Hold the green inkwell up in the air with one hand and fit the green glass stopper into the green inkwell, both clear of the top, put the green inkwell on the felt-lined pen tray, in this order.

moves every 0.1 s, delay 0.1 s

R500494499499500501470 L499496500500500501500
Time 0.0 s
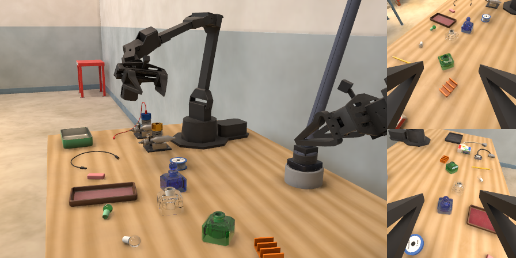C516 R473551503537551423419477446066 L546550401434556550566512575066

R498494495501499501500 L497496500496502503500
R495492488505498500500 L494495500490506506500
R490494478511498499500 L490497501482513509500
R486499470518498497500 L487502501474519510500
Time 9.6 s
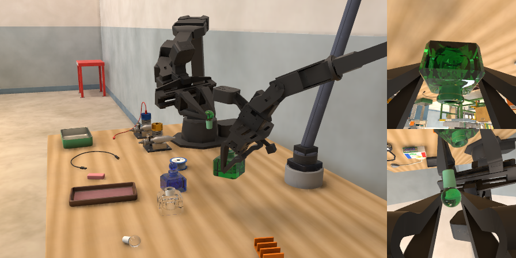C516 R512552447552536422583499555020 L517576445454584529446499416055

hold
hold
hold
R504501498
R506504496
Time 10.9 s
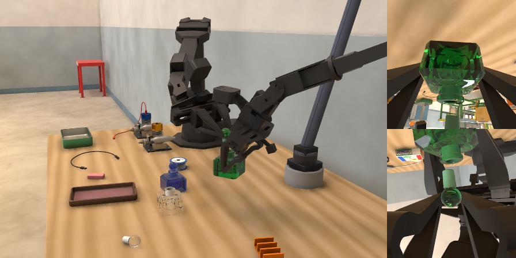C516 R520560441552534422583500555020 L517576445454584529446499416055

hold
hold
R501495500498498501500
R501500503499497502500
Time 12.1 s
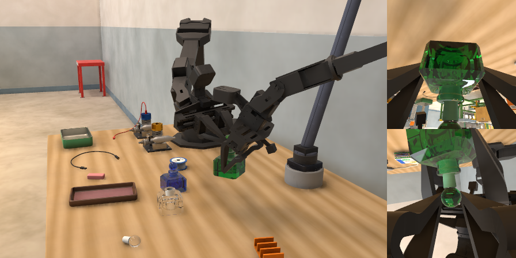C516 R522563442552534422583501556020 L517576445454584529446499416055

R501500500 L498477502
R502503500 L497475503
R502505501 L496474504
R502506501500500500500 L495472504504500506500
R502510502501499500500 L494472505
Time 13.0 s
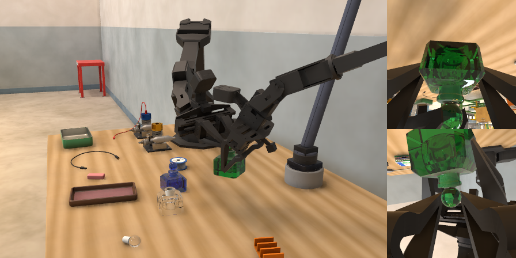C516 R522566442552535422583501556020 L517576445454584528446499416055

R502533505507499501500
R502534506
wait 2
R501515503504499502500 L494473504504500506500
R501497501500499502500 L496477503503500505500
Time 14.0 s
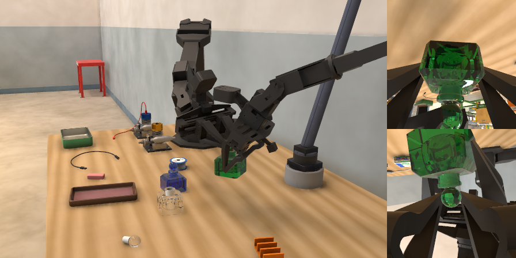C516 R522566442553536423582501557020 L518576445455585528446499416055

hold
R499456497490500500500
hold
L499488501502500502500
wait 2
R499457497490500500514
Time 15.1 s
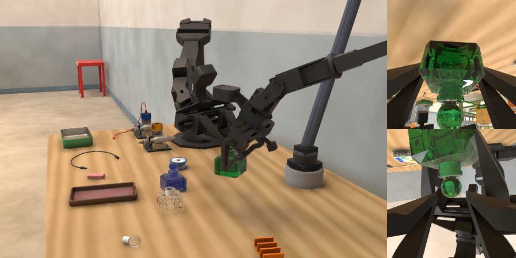C516 R522563441553534422582503557034 L518576444456585528446499416055

hold
R496467507495499501500
R492466515496498501500 L499489501502501502500
R487467525498498502500 L499494502502504501500
R485472533502497503500 L500500503501508500500
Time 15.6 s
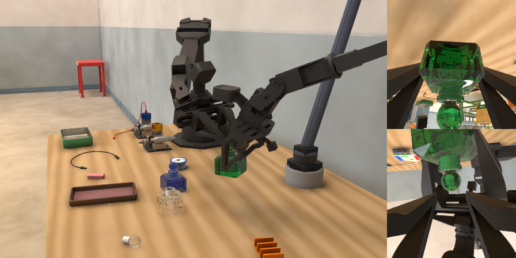C516 R521561443553534423581504558034 L518576445456585528445499416055

R488480534506495506500 L502508504501514499500
R492489530511494508500 L504517505502519499500
R497509524516494510500 L505525505504522500500
R500526518520495512500 L503530505505522502500
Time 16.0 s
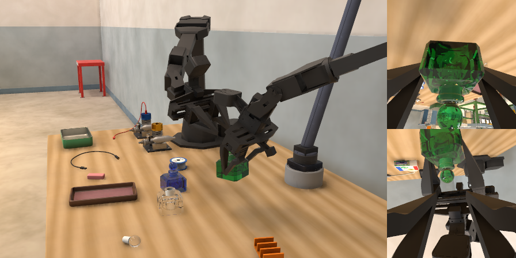C516 R518563453555549432578499562034 L520581446464586537429500430055

R500529511519497514500 L500532502505518503500
R499530505519498516500 L498533500505513504500
R496531500517500517500 L497531498504507503500
R492528497515502518500 L497528497
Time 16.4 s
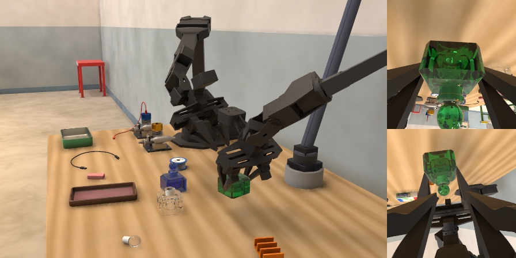C516 R517573457549568445578495563034 L520590447469583546417500444055

R491521494512503517500 L497522497
R491514493508503515500 L497516498
L498512499
R497499495 L497509500500499501500
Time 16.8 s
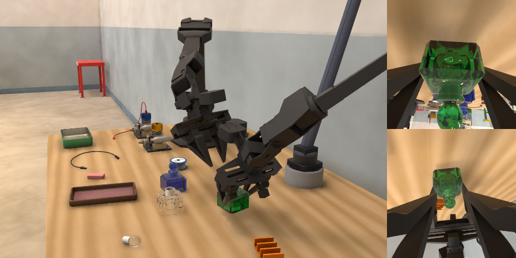C516 R514582456533583456581500559034 L520598446470583548416501445055

L498507500
L498505500
hold
hold
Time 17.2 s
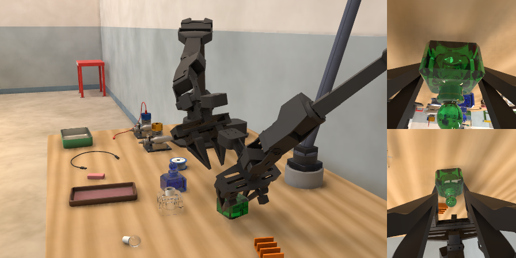C516 R514583456532584456580501560034 L520601446470583547416501445055

hold
hold
R501493495498500500532 L498497501501500501511
hold
hold
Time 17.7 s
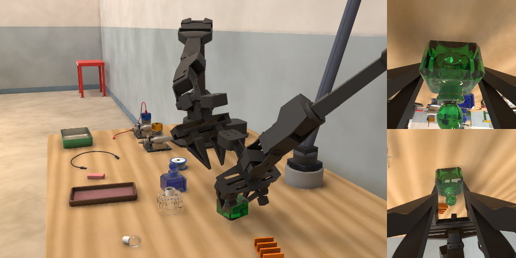C516 R514583456532584456580501560042 L520601446469583547416501445062

hold
hold
hold
L498495500
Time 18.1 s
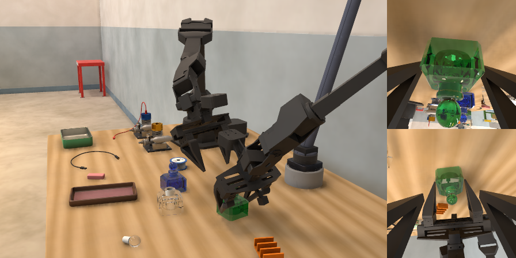C516 R514583456532584456580501560066 L520601446469582548416501445066

R501492496 L499484497
L500471493501500502500
L503457486
L506443479
L512441466
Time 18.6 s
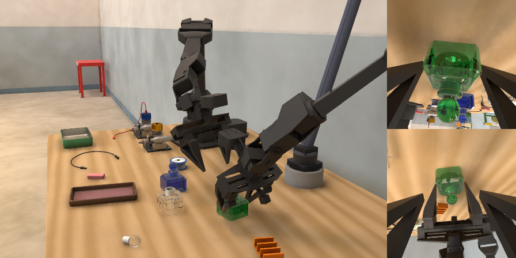C516 R514583456532584456580501560066 L521599444471584547416502445066

R501492495 L517444455501500504500
R503492492498499501500 L523449445
R505493488 L528455441500500504500
R509498483498498502500 L534461441
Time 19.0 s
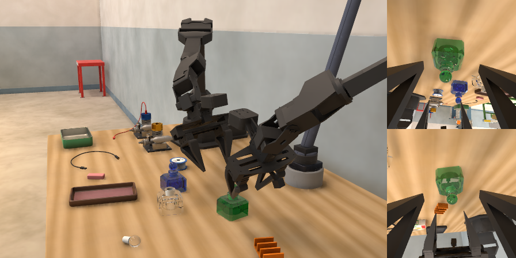C516 R514583456531584456580502560066 L527585430471583547416501446066

R512504479498499502500 L537467443
R513510477498499503500 L535474453
R513512476498499503500 L530480464
R513513476498499503500 L521485479
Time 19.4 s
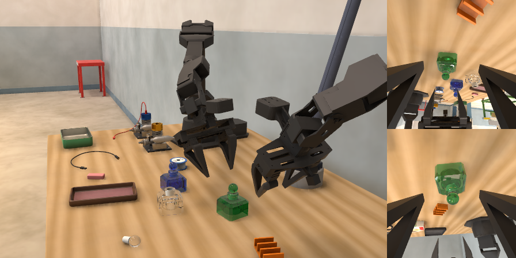C516 R516586452530585457579503561066 L536578415470583547416500446066

R513514477497500503500 L512489489
R513514479497500502500
R512513481
R510511483
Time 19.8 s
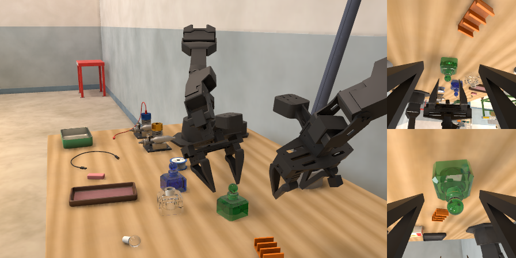C516 R520592446528586457579505561066 L541576409470583547416500446066

R508510485
R507506486
R506503487
hold
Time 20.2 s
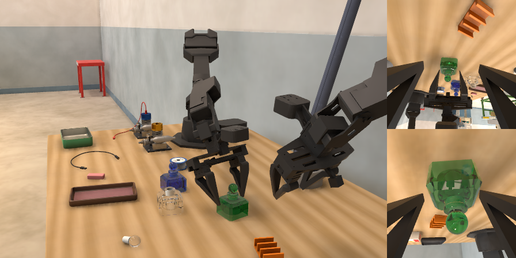C516 R522599443527586457579506562066 L541576409470583547416500445066

hold
R502492493
hold
R502491494497500499460
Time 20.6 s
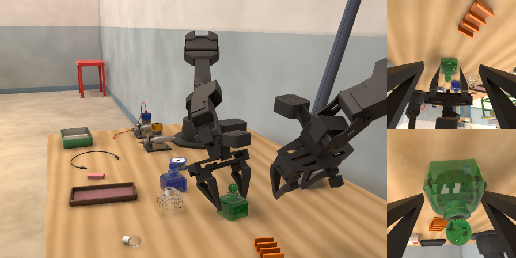C516 R523600442527586457579506562066 L541576409470583547416500445066

R502491494497500499460
R501491494497500499460
R501491494498501499490
R501487494497501499490
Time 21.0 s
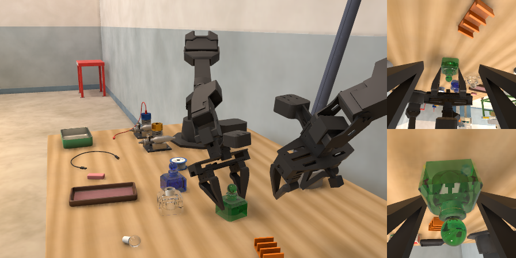C516 R523600442528586457579505562055 L541576409470583547416500445066

R501465491495500499490
R501441489493500499500
R498420489492500499500
R491404490491501499500
R477399492490503499500
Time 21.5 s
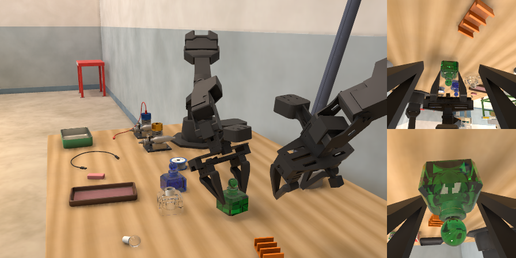C516 R523592441528586458578504562055 L541576409470583547416500445066

R462406497491505499500
R448424502493507500500
R439439507494508500500
R434451508495509500500
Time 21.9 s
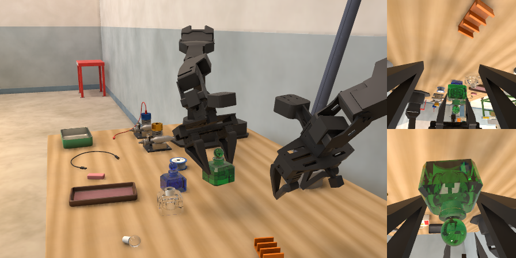C516 R511578442526586457582504557055 L541576409470583547416500445066

R432458509494509500500
R432463511494509500500
R433466513493509500500
R433470517493509501500
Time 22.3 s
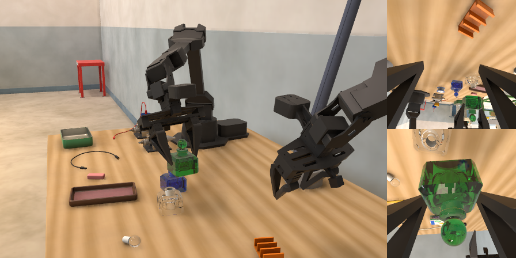C516 R490575445522586455587504550055 L541576409470583547416500445066

R433474519493510501500
R433476521493510501500
R433478523493511501500
R435482525494510501500
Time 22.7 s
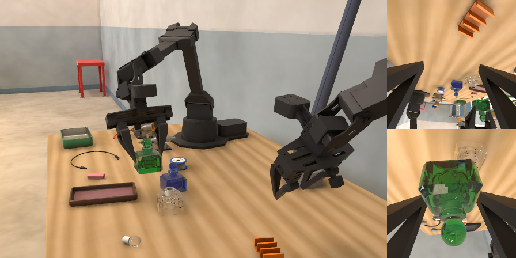C516 R470577452518586453591503541055 L541576409470583547416500445066

R437487527494510501500
R440503528496510501500
R445518527498510500500
R457523522499508500500
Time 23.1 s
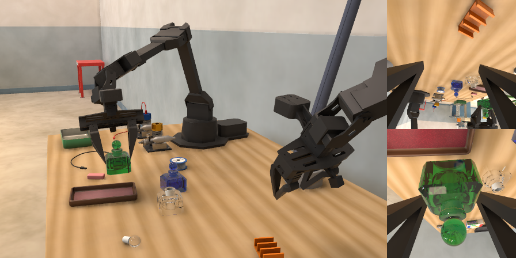C516 R453581459515586451594503534055 L541576409470583547416500445066

R471525516499506500500
R485519509
R493508504
hold
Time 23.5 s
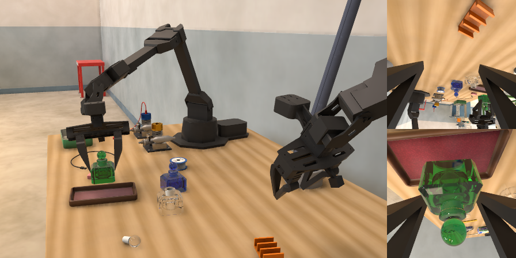C516 R445590465512586451596503528055 L541576409470583547416500445066

hold
R498498499
R498501499
R498507499499499501500
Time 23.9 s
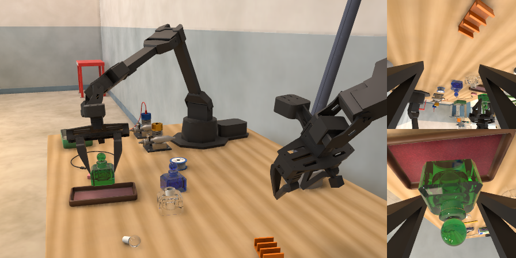C516 R444591465512586451596503528055 L541576409470583547416500445066

R498511499500498501500
R498513498500498501500
R497512498
R496508498499499501500
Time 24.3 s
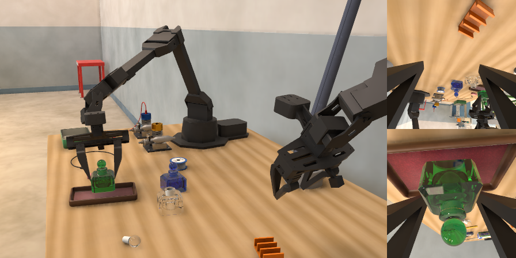C516 R444596465512587452595503530055 L541576409470583547416500445066

R496505498
R496502498498500501500
R496500498
R497498498
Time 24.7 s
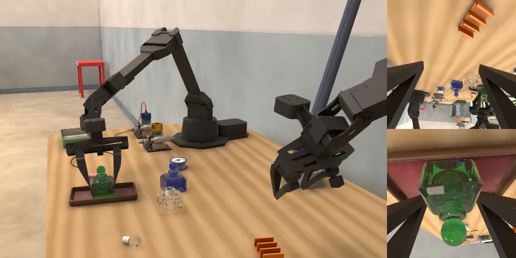C516 R444599465513587453595503531055 L541576409470583547416500445066

hold
hold
R498496499499501501511
hold
hold
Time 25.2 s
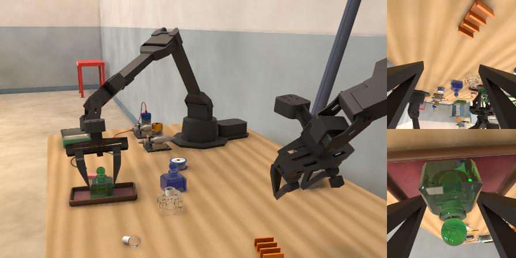C516 R443600465512587452595504531060 L541576409470583547416500445066

hold
R498488500498500501500
R497473502498499502500
R496460506497498502500
R494449510
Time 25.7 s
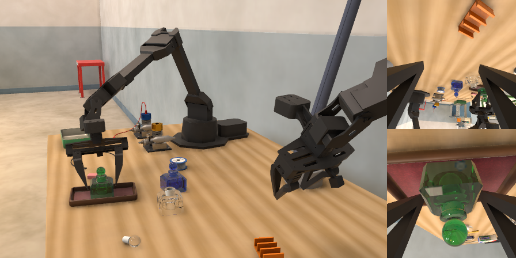C516 R444600466513588454595503532066 L541576409470583547416500445066

R492436514
R491427519
R491419522
R492412522495501504500
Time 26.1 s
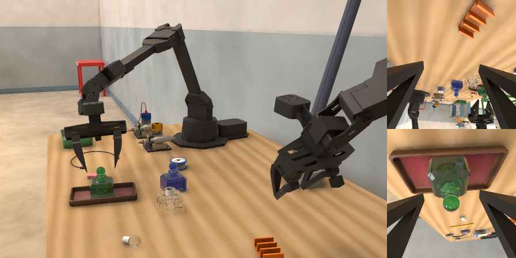C516 R442586472514587453594503533066 L541576409470583547416500445066

R492413519495501505500
R493419515
R494435512
R496452507
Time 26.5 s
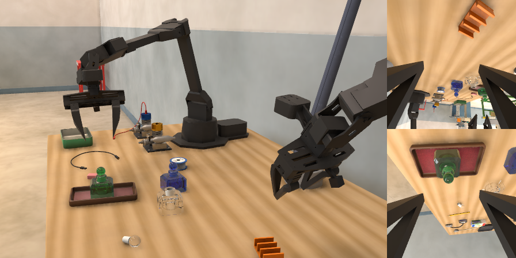C516 R440569477513587453594504533066 L541576409470583547416500445066

hold
hold
hold
hold
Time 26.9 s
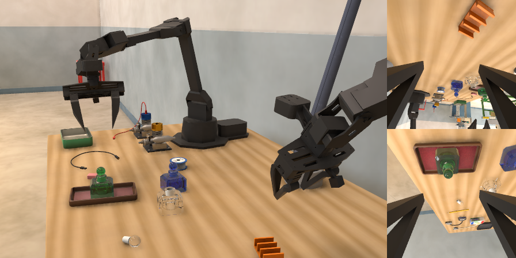C516 R440566478512587453594504533066 L541576409470583547416500445066

hold
hold
hold
hold
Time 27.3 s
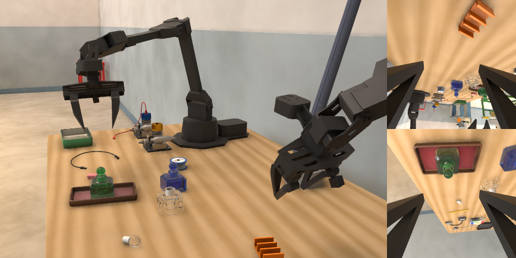C516 R440566478512587453594504533066 L541576409470583547416500445066

hold
hold
hold
hold
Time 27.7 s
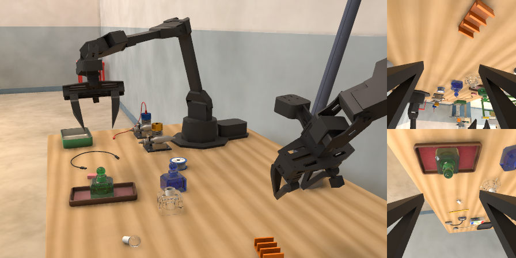C516 R440566478512587453594504533066 L542576409470583547416500445066

done
